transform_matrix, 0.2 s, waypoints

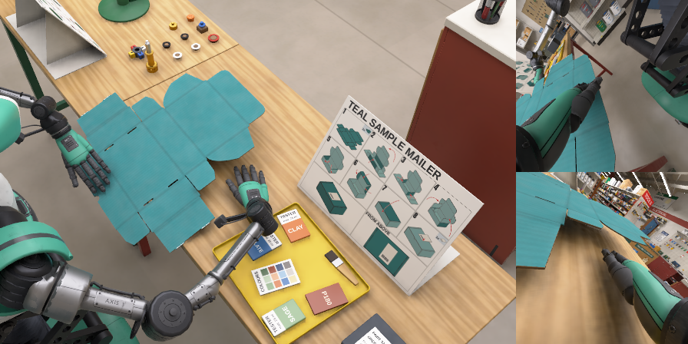R 637 -179 784, 13 28 -95, 44 85 31, 29, tips 55 104 74, 27 145 95, 4 150 106, -18 145 97, -40 121 88. L 330 200 785, 14 -1 -99, -2 100 -1, 26, tips 55 -104 74, 26 -137 104, 4 -154 101, -18 -145 97, -39 -121 88. Base. Camera 126 -884 2048, 38 48 -79, 79 -61 0
right matrix: -0.890 0.438 0.128 0.637 0.456 0.845 0.278 -0.179 0.013 0.306 -0.952 0.784; gripper: 0.029; thumb: 0.055 0.104 0.074; index: 0.027 0.145 0.095; middle: 0.004 0.150 0.106; ring: -0.018 0.145 0.097; little: -0.040 0.121 0.088
left matrix: -0.990 -0.023 0.141 0.330 -0.024 1.000 -0.009 0.200 -0.140 -0.013 -0.990 0.785; gripper: 0.026; thumb: 0.055 -0.104 0.074; index: 0.026 -0.137 0.104; middle: 0.004 -0.154 0.101; ring: -0.018 -0.145 0.097; little: -0.039 -0.121 0.088
base: 0.000 0.000 0.000

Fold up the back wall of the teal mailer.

right matrix: -0.881 0.453 0.135 0.644 0.473 0.837 0.276 -0.109 0.012 0.307 -0.952 0.785; gripper: 0.028; index: 0.027 0.145 0.096; middle: 0.004 0.153 0.102; little: -0.040 0.123 0.085
left matrix: -0.990 -0.022 0.140 0.330 -0.023 1.000 -0.004 0.200 -0.140 -0.007 -0.990 0.784; thumb: 0.055 -0.104 0.075; index: 0.027 -0.143 0.097; middle: 0.005 -0.152 0.103; ring: -0.017 -0.144 0.098; little: -0.039 -0.123 0.084
base: 0.000 0.000 -0.001
